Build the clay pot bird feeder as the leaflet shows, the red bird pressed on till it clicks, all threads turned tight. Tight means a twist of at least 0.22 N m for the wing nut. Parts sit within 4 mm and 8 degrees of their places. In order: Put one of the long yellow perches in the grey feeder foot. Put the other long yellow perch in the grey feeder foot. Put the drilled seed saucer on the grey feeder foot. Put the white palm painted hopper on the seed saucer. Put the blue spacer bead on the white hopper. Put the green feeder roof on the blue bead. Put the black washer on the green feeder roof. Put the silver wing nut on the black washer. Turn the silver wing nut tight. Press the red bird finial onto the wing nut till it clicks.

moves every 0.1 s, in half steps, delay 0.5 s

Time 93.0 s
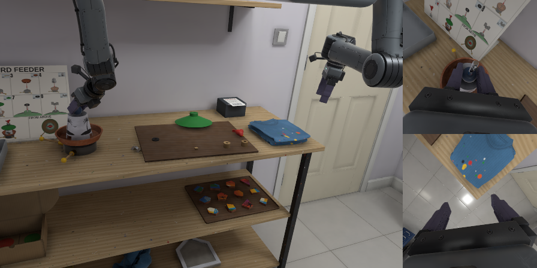C524 R624587560485599505520498598094e629538473 L387603524437568537551500586034e429489456

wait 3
L512486493
L527472486
L540464482
L555464491500502500511
L574474513500508500500
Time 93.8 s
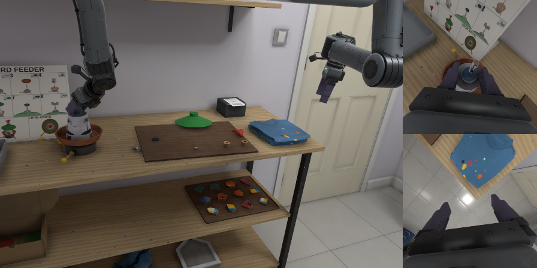C524 R624587560485599505520498598094e629538473 L387603524437568537551500586049e429489456

L591486536500512500500
L601496551502514499500
L603502559502516499500
L600506563500516500500
L599508566500514500500
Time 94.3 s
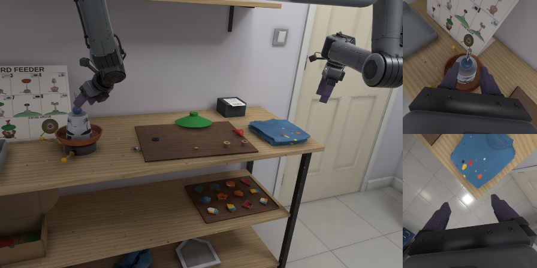C524 R624587560485599505520498598094e629538473 L398595522438568538553500585049e427482452

L597510566500514500500
L597512566500514500500
L597514566502514499500
L596516569502514499500e530554557
L594518570500514500500
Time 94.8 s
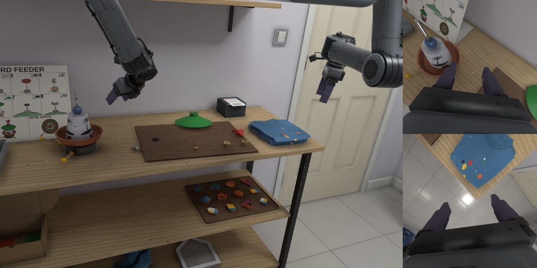C524 R624587560485599505520498598094e629538473 L425594537444569547564500577060e429490455

L592516571501514502500
L594518570500514500500
L594520570502514499500
L592522571503514501500
L591524571503516501500
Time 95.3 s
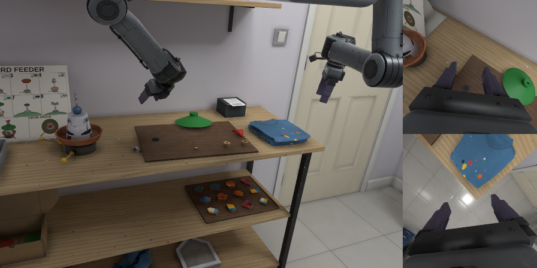C524 R624587560485599505520498598094e629538473 L454599557451568554574500567060e438508471

L589526572503516501500
L584528572501518502500
L576534569503520501500
L562536562503520501500
L540534546503518501500
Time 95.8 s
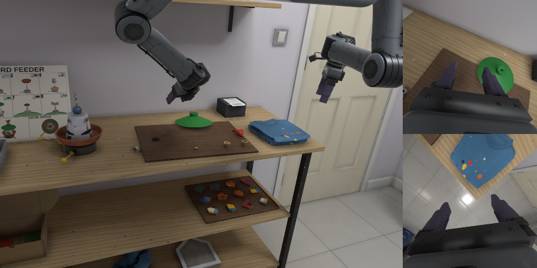C524 R624587560485599505520498598094e629538473 L477604575458567561582499557060e449519485

L520526530503516501500
L506516513
hold
hold
hold
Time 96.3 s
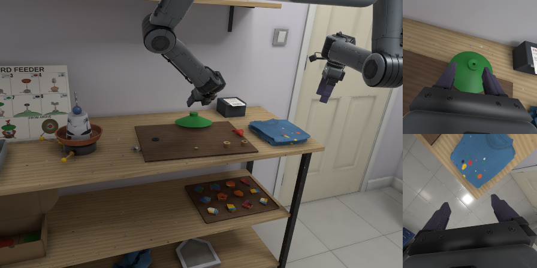C524 R624587560485599505520498598094e629538473 L498613594469565569591500541060e468528500

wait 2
L494516511
L489534525
L487546534
L483548536
L485538531
